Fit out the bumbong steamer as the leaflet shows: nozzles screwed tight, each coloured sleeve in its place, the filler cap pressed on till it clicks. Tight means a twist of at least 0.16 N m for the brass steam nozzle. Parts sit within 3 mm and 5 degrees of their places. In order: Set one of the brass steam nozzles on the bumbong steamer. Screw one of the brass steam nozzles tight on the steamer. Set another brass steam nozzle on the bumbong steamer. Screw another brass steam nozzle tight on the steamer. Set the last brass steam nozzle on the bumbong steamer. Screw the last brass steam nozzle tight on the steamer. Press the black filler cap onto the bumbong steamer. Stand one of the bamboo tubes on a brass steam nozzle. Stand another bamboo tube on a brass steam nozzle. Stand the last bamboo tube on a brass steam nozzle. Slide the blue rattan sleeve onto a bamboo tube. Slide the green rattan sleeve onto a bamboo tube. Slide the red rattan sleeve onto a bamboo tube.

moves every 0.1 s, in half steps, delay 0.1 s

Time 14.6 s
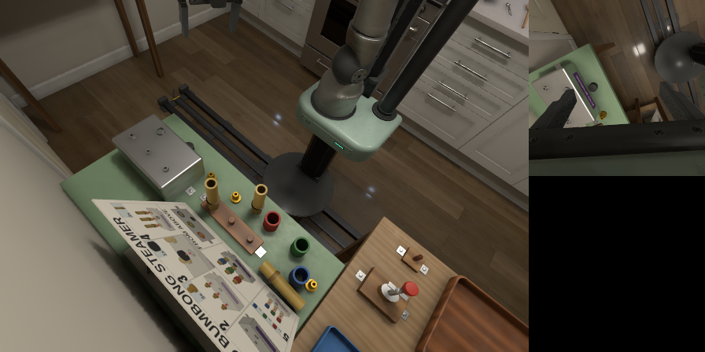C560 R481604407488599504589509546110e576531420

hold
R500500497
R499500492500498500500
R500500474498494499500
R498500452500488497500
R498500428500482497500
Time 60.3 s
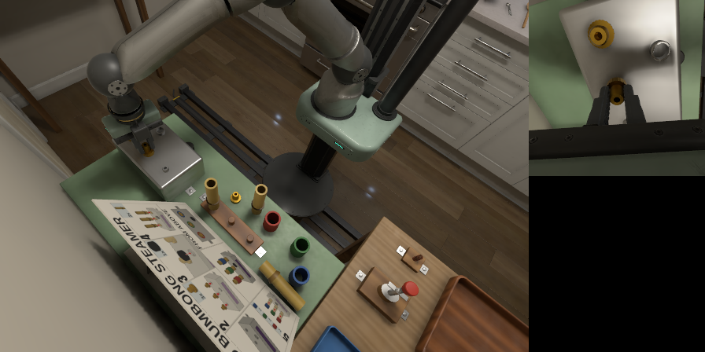C560 R443651351500600500586500552018e516564394

R500504500500614500500
R500504500500614500500
R500504500500612500500e517500467
R500504500500612500500
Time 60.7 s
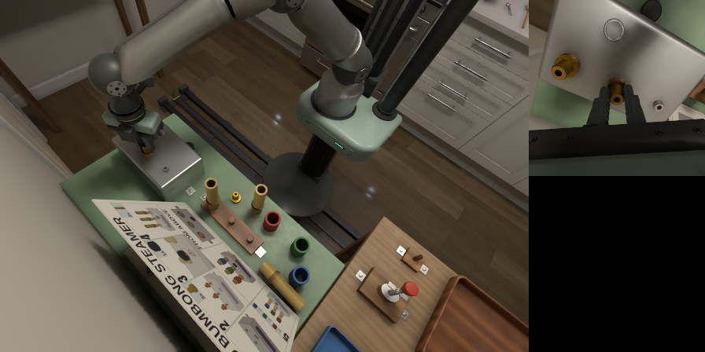C560 R443651351500600499595500470018e519563389

R500504500500614500500
R500504500500614500500
R500504500500614500500
R500504500500612500500
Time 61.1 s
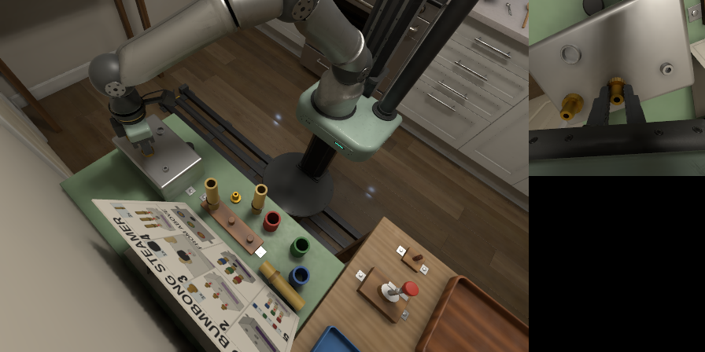C560 R443651351500600500530500404018e523564381

R500502500500612500500
R500502500500614500500
R499502502500614500500
R499502502500612500500
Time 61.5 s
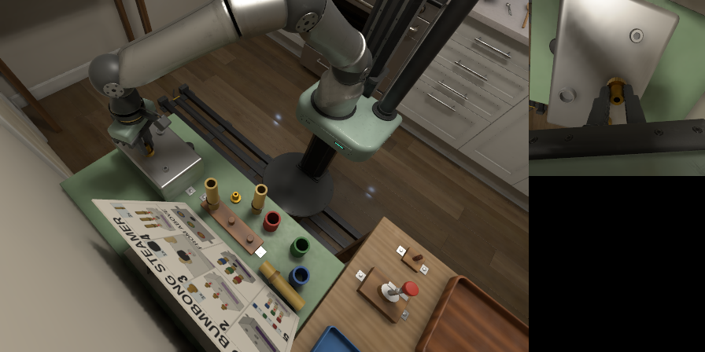C560 R443651351500600500447500415018e526565376

R499502502500612500500
R500502500500612500500
R500502500500612500500
R500502500500612500500
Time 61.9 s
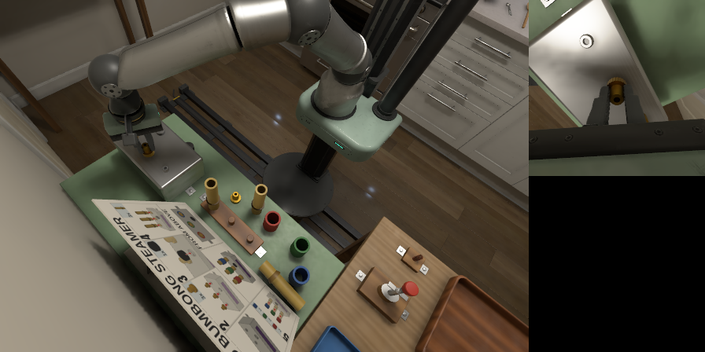C560 R443651351500600500404500473018e527567371

R499502502500612500500
R500502500500612500500
R500502500500612500500
R500502500500608500500
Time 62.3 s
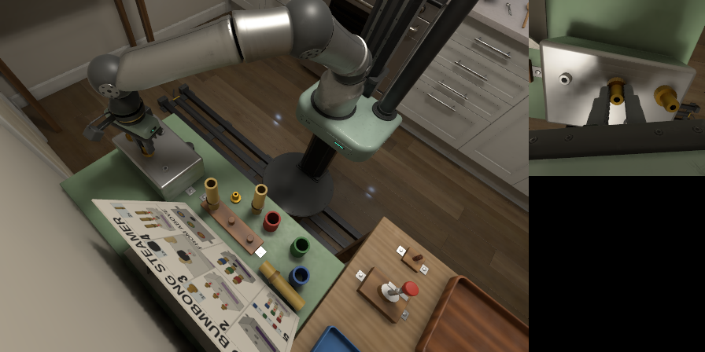C560 R443651351500600500417500555018e529570366

R500502500500590500500e508520475
R500502500500568500500
R500502500500536500500
R500502500500512500500
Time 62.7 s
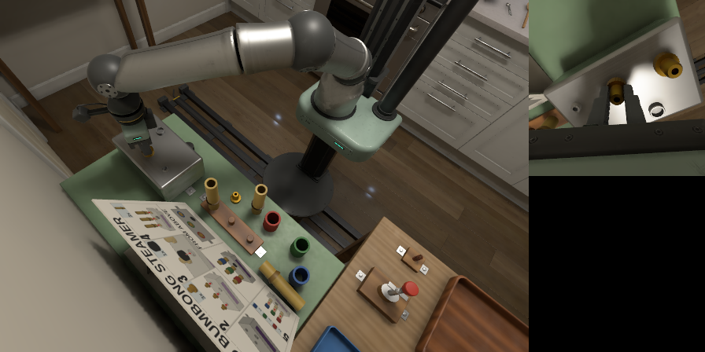C560 R443651351500600500463500593018e530574361

hold
hold
R500502500500498500515
hold
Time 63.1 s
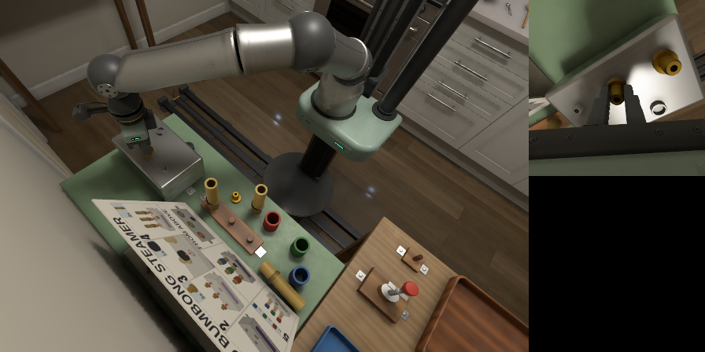C560 R443652351500600500465500594026e530574361

R500502500500500500500
hold
R500500500500496500500
R500498500500474500500
R500496500500448500500
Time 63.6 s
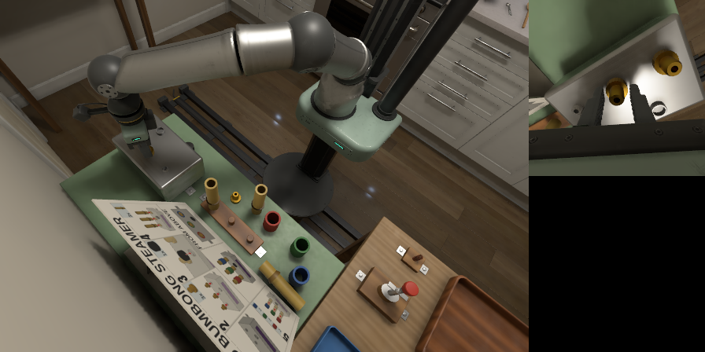C560 R443652351500600500462500592033e530574362

R500496500500420500500
R500498500500398500500
R500500500500390500500
R499500502500390500500
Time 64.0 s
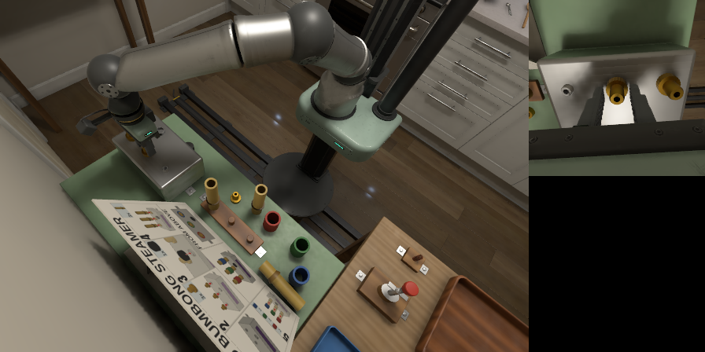C560 R443651351500600500419500559033e529571365

R500500500500390500500
R500500500500390500500
R500498500500390500500
R500500500500390500500
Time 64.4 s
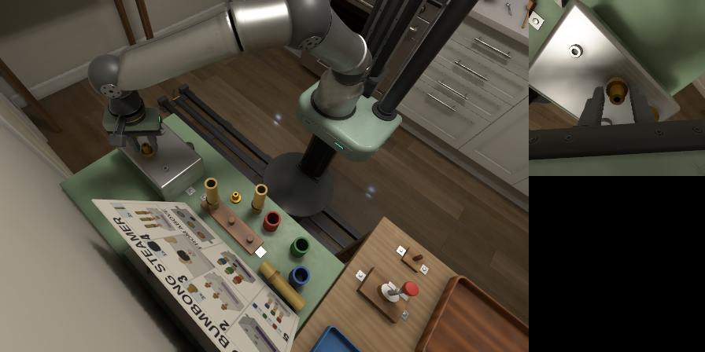C560 R443651351500600501402500478033e528568370

R500500500500388500500
R500500500501388498500
R500500500501390498500
R500500500500390500500
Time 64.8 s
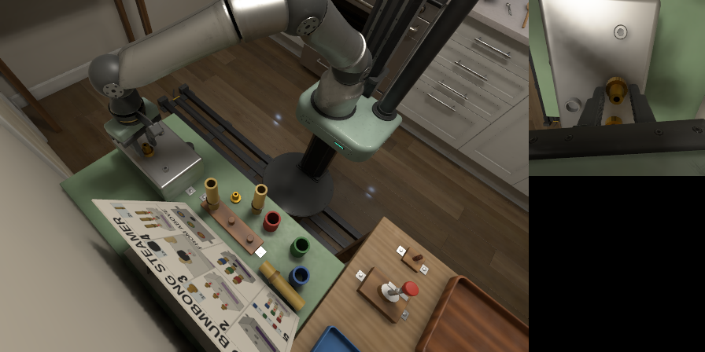C560 R443651351499600501452500412033e525565376

R500500500500390500500
R500500500500390500500e490496518
R500500500500390500500
R500500500500390500500
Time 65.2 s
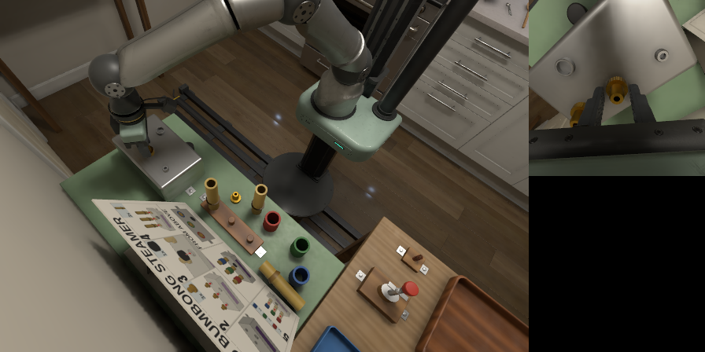C560 R443651351499600500534500406033e523564381

R499500502501390498500
R500500500501388498500
R500500500500390500500
R500500500500390500500
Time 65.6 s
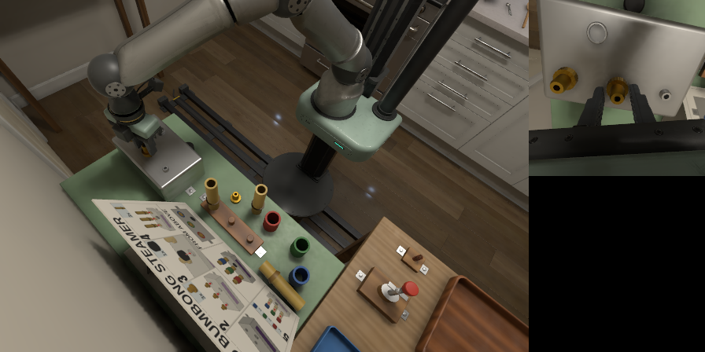C560 R443651351500600500596500474033e520563388

R500500500500390500500
R500500500500390500500
R502500501500388500500
R500500500500388500500
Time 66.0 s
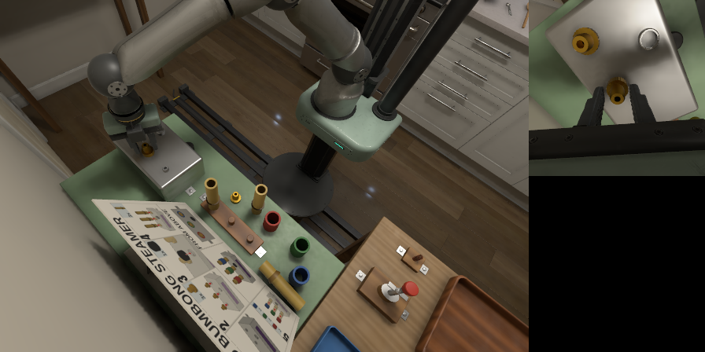C560 R443651351500600500589500545033e518563392

R500500500500390500500
R500500500500390500500
R500502500500390500500
R500502500501392498500
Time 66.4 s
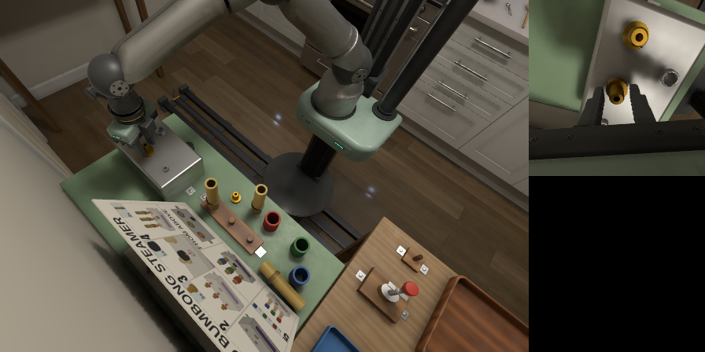C560 R443651351500600500525500597033e515564398

R500500500501408498500
R500498500498428499500
R500500500498454499500
R500502500500476500467
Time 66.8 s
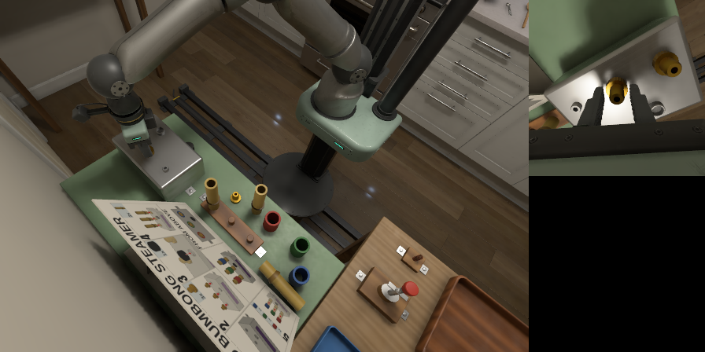C560 R443651351501600500452500588033e512566402

R500500500500490500500
hold
R500498500500500500500
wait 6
R500496500500526500500
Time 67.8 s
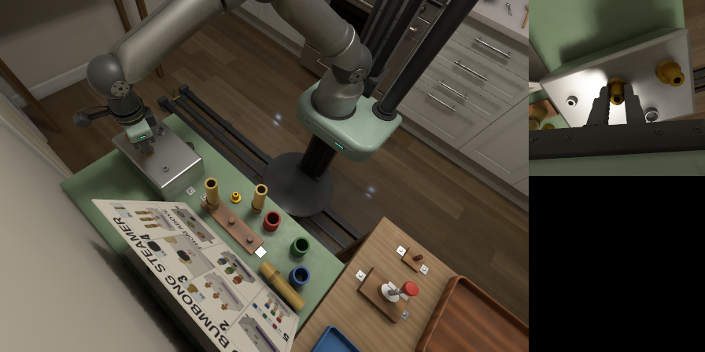C560 R443651351501600500446500584018e511566403

R500496500500556500500
R500498500500584500500
R500498500500602500500
R500498500500610500500
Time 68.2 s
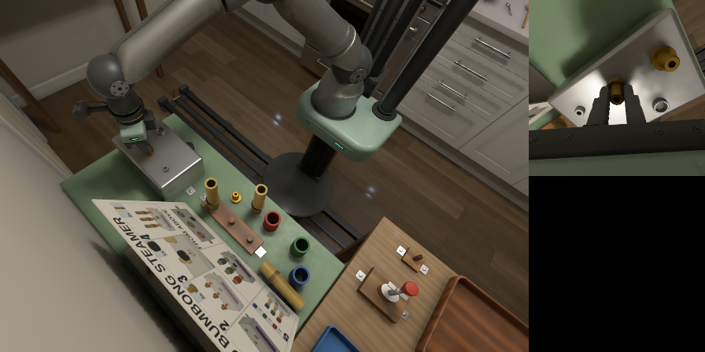C560 R443651351501600500482500598018e513565400

R500498500500612500500
R500498500502612501500
R500498500502612501500
R500498500500612500500
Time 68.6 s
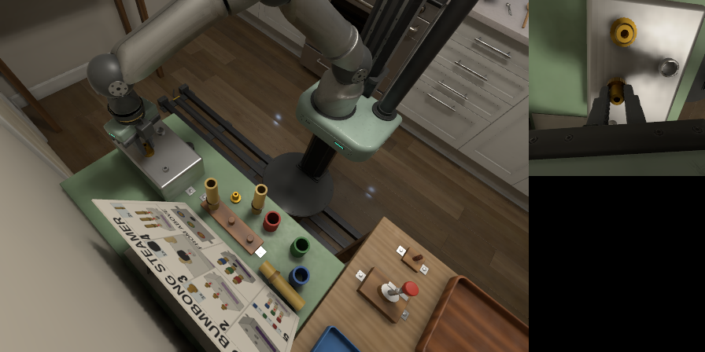C560 R443651351501600500562500578018e516564395

R500498500500612500500
R500498500502612501500
R500498500500612500500
R500498500500612500500
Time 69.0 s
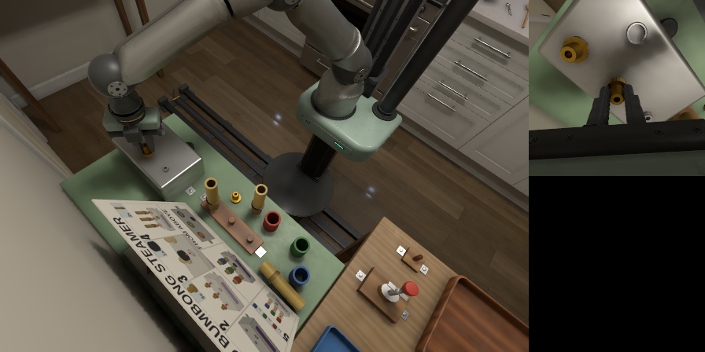C560 R443652351500600499600500504018e519563390

R500498500500614500500
R500498500500612500500
R500498500500612500500
R500498500500612500500
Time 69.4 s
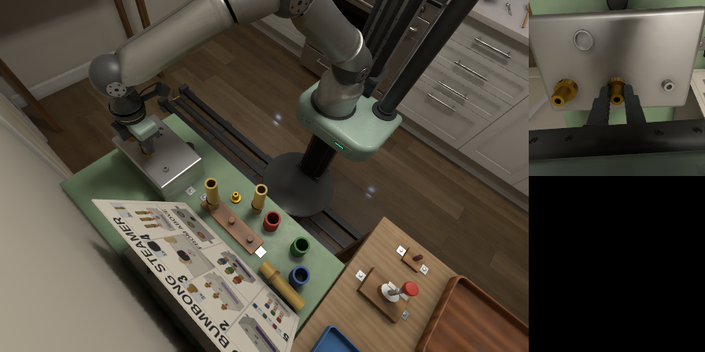C560 R443652351500600500560500420018e522563383

R500498500500612500500
R500498500500612500500
R500498500500612500500
R500498500500612500500
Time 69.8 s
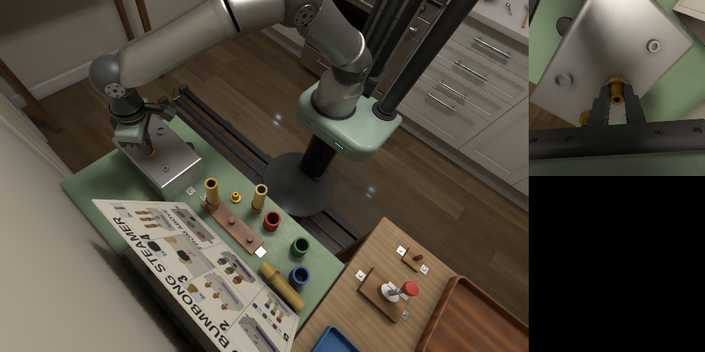C560 R443652351500600500489500401018e524564379

R499498502500612500500
R499498502500612500500
R500498500500614500500
R500498500500614500500
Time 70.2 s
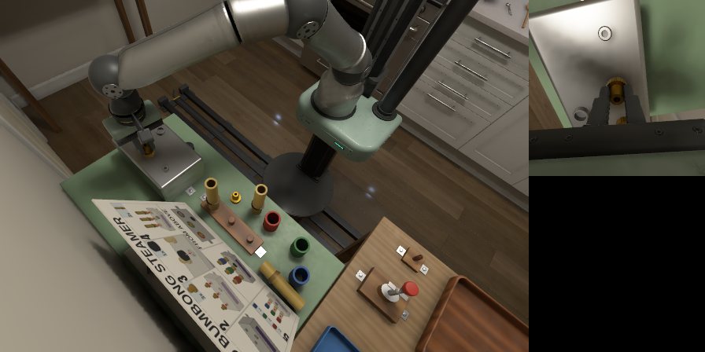C560 R443652351500600500418500443018e526566374

R500498500500612500500
R500498500500612500500
R500498500500612500500
R500498500500612500500
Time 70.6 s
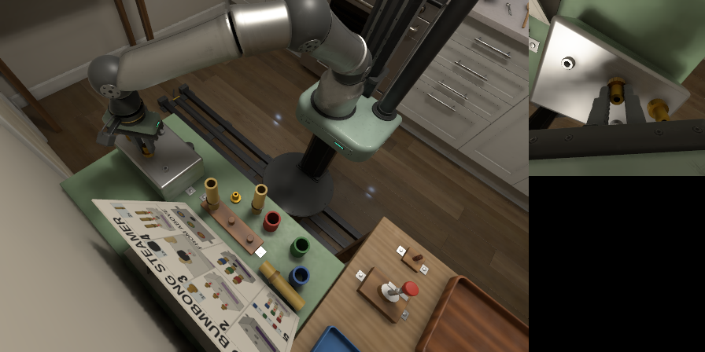C560 R443652351500600500407500536018e528570367

R500498500500608500500
R500498500500590500500
R500498500500568500500
R500498500500538500500
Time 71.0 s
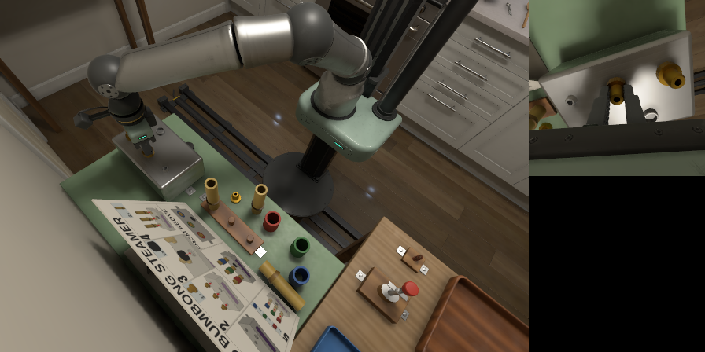C560 R443652351500600500450500587018e530572363

hold
hold
R500498500500500500525
hold
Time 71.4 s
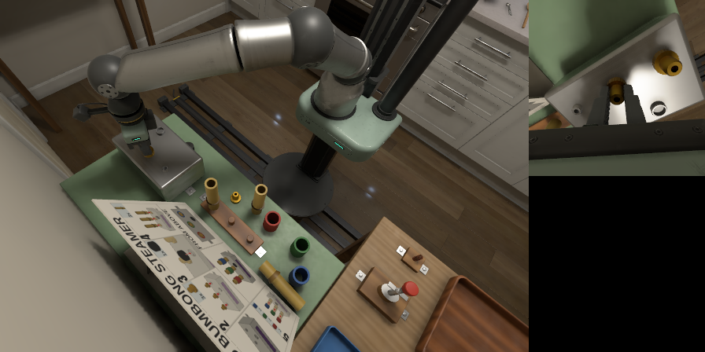C560 R443652351500600500465500594018e530573363

hold
hold
R502500501500496500500
R502502501500474500500
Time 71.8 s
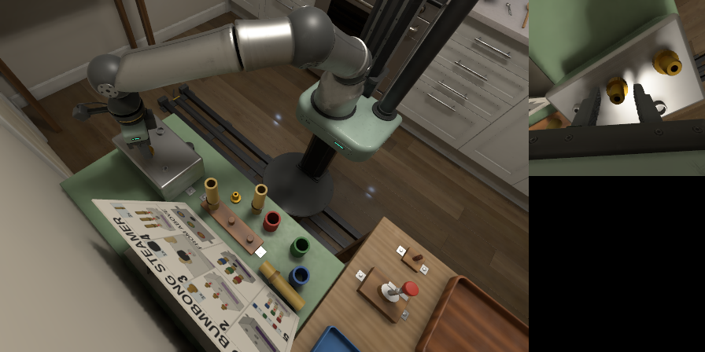C560 R443652351500600500465500594043e530573363

R500502500500446500500
R500502500500420500500
R500502500500400500500
R499502502500390500500
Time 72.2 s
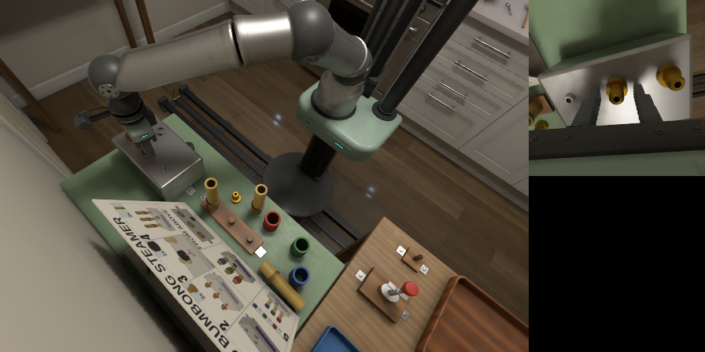C560 R443652351500600500426500567043e529570366

R500502500500388500500
R500502500500390500500
R500502500500390500500
R500504500500390500500
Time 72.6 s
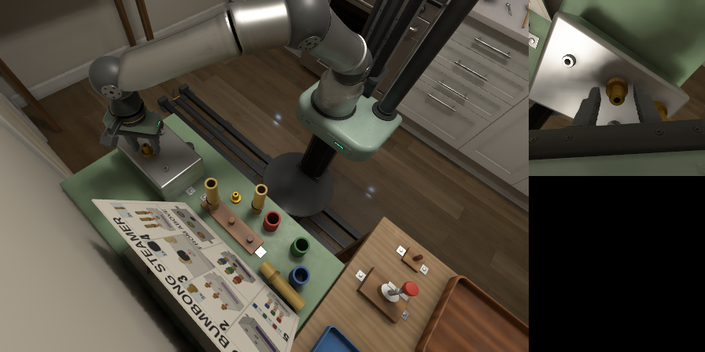C560 R443652351500600500401500489043e527567372

R500504500500390500500
R500502500500388500500
R500502500500388500500e490494518
R500502500500390500500
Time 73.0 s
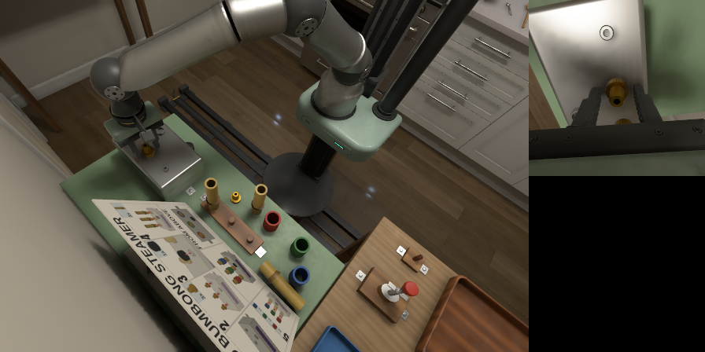C560 R443653351500600500435500424043e525565376

R500502500500390500500
R500502500500390500500
R500502500500388500500
R500504500500390500500
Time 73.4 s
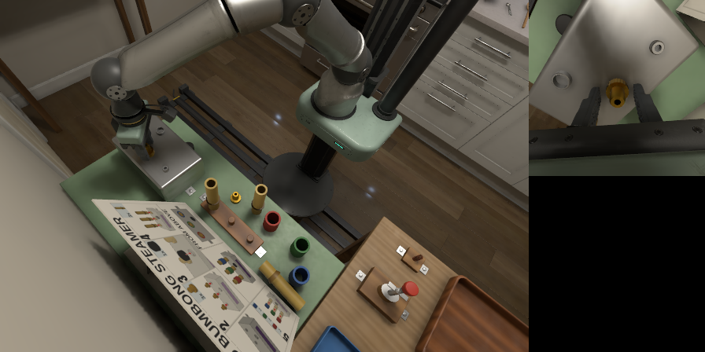C560 R443654351499600500513500401043e523564381

R500502500500390500500
R500502500500390500500
R500502500500390500500
R500502500500390500500
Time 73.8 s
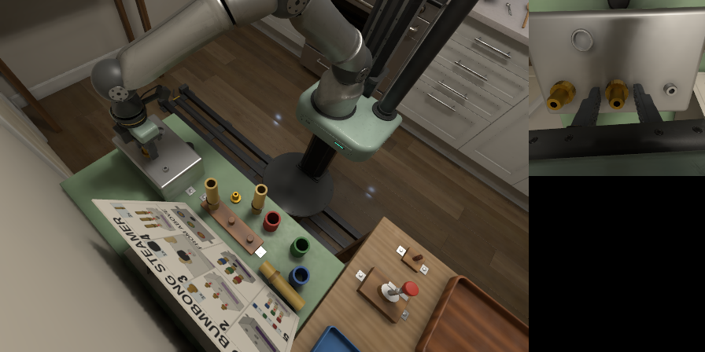C560 R443654351500600499583500445043e520564387

R500500500500390500500
R500500500500388500500
R500500500500390500500
R500500500500390500500
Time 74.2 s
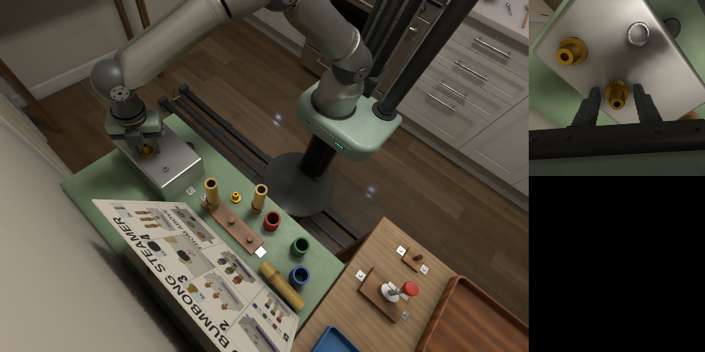C560 R443654351500600499597500526043e517564392

R500500500500388500500
R500500500500390500500
R500500500500390500500
R500500500500390500500
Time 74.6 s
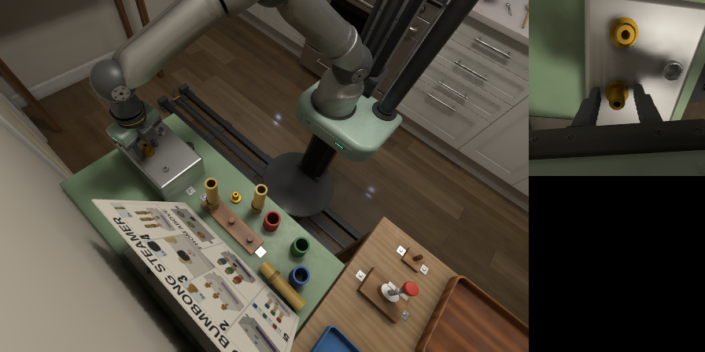C560 R443654351501600500544500590043e514565398

R500500500500392500500
R500502500500408500500
R500502500500430500500
R500500500500454500500
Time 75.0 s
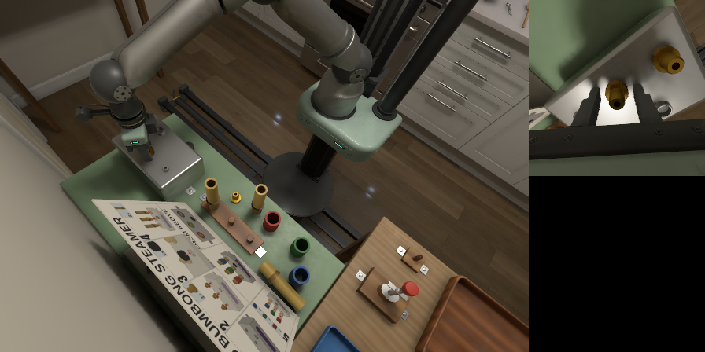C560 R443654351500600501462500592043e510567403

R500498500500474500480
hold
R500500500498498499500
hold
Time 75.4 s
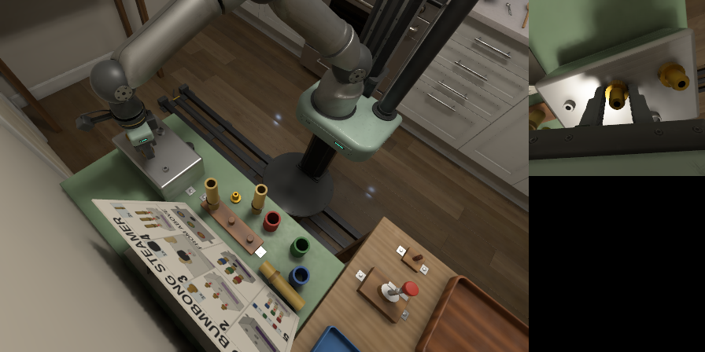C560 R443654351500600500446500584030e510568404

R500500500500500500500
hold
R500500500500500500504
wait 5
R500502500
hold
hold
R500504500500528500500
R500504500500558500500
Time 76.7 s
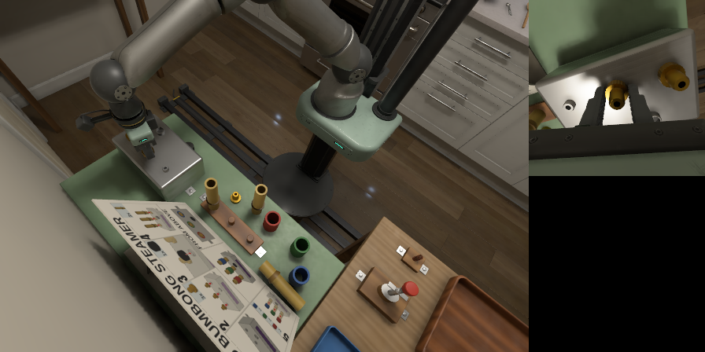C560 R443654351500600500446500584030e510568404

R500504500500584500500
R500504500500604500500
R500504500500612500500
R500504500500614500500
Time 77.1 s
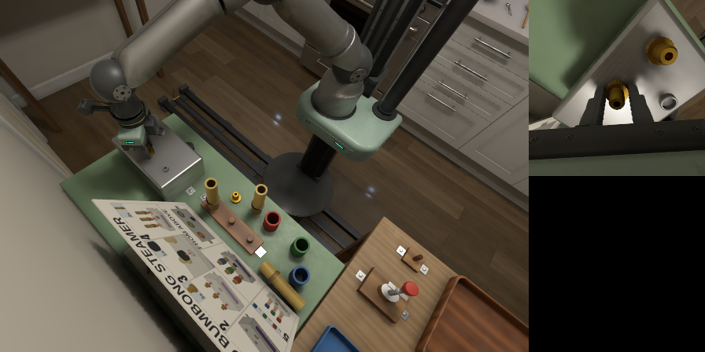C560 R443654351501600500503500600030e512566400

R500504500500616500500
R500504500500616500500
R500504500500616500500
R500504500500616500500
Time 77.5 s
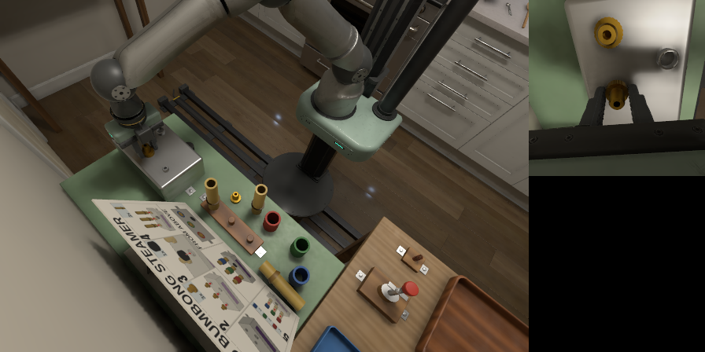C560 R443654351500600499578500562030e515565395

R500504500500614500500
R500504500501614498500
R500504500501616498500
R500504500500616500500
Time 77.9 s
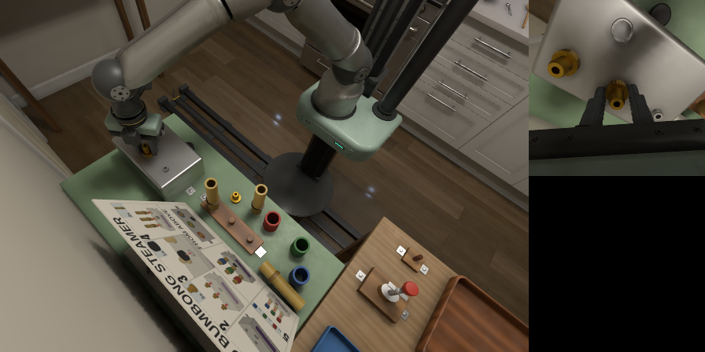C560 R443654351500600499598500481030e518564390

R500504500500614500500
R500504500500616500500
R500504500500616500500
R500504500500616500500
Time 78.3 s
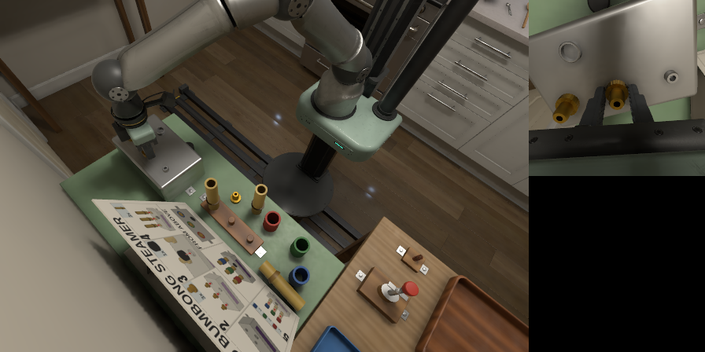C560 R443654351499600499548500412030e521564384

R500504500501614498500
R500504500500614500500
R500504500500616500500
R500504500500616500500
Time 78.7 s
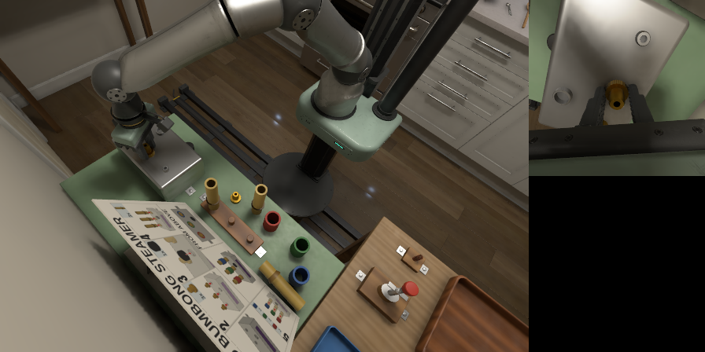C560 R443654351499600500454500411030e524566376

R500504500500616500500
R499504502500616500500
R499504502500616500500e511518465
R500504500500614500500
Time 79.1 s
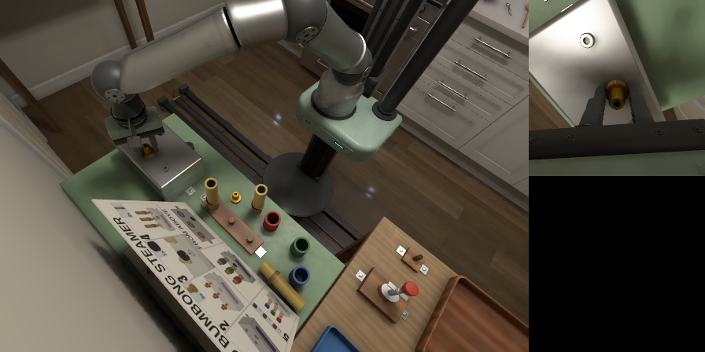C560 R443655351500600500402500478030e527568370

R500504500503614500500
R500504500501614498500
R500504500500602500500
R500504500502586501500
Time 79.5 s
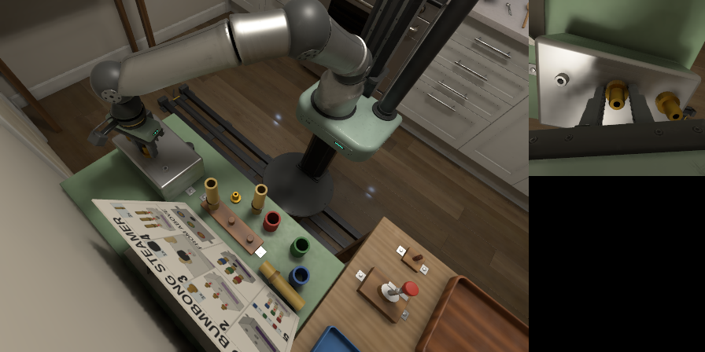C560 R443655350501600500419501559030e528572365

R502502501500566500500
R502502501500548500500
R500502500502526501500
hold
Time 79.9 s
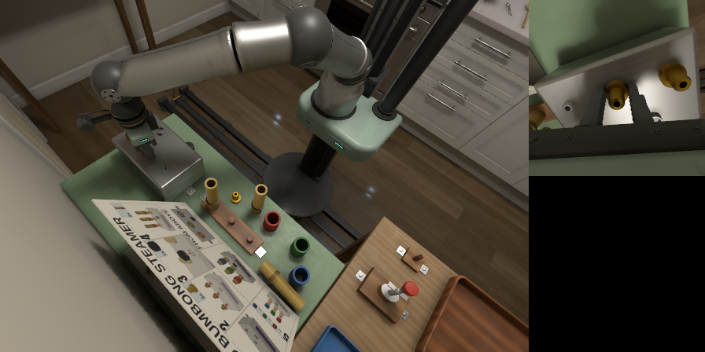C560 R443655351500600500452500587030e529573362

R498502499500502500500
hold
R500502500500504500500
R500502500500516500500
R500502500500526500500
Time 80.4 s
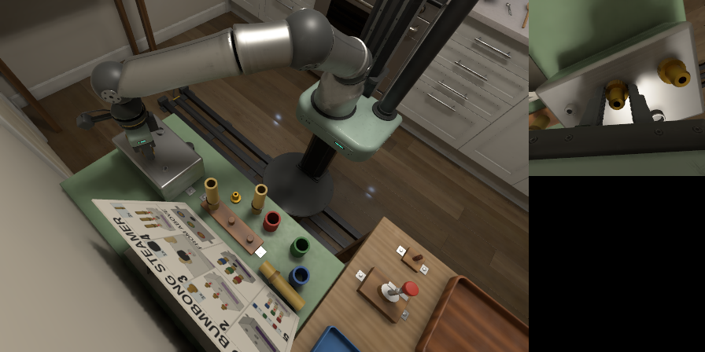C560 R443655351500600501454500589030e529574362

R500502500500518500500
hold
R500502500500502500500
hold
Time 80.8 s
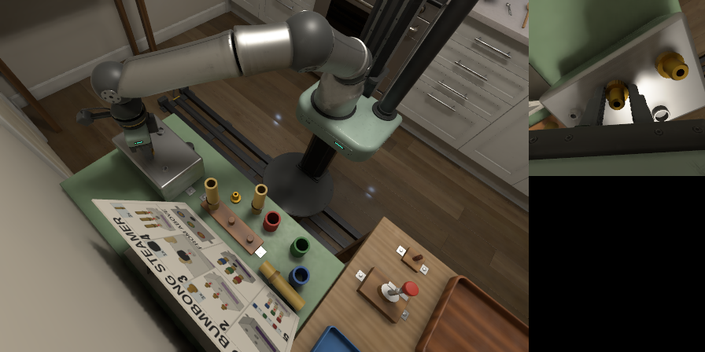C560 R443655351500600500465500594030e530574361

R500502500500502500512
hold
hold
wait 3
R500498500500480500500
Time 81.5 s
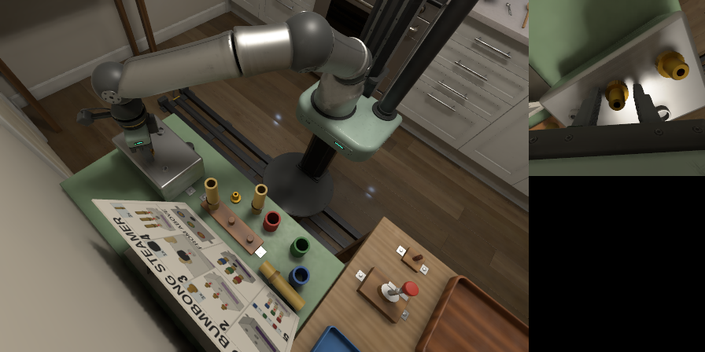C560 R443655351500600500465500594042e530574361

R500500500500462500500
R499500502500456500500
R498500499500456500500
R498498499500468500500
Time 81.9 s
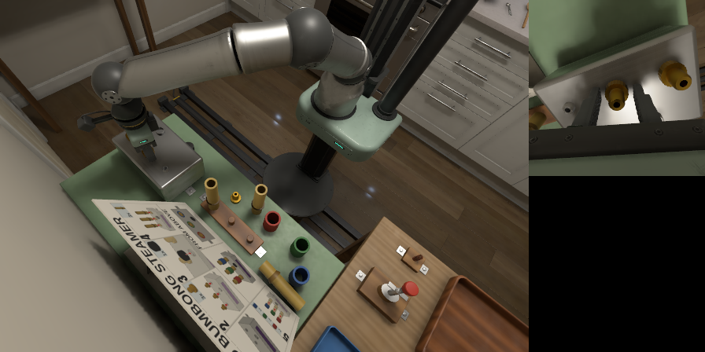C560 R443655351500600501445500584042e529573363

R500500500500482500479
hold
hold
hold
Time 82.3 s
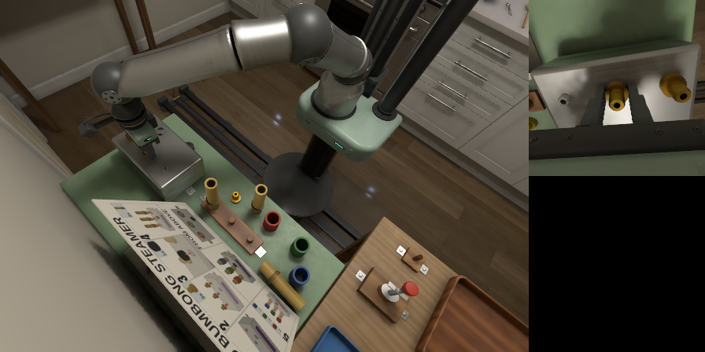C560 R443655351500600500432500573029e529572364

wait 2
R502500501500514500500
R502500501500530500500
R500500500500540500500
R500500500500544500500
